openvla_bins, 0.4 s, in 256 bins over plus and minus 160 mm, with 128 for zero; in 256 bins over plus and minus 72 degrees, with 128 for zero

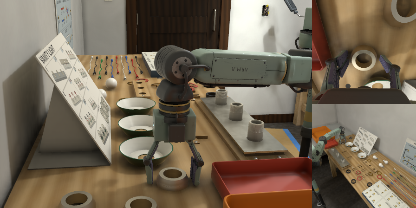R 36 156 768, -1 95 30, -100 2 -9, 85. Base. Camera 1253, 1 -95 -31

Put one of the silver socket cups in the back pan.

128 128 128 128 128 128 132 128 128 128
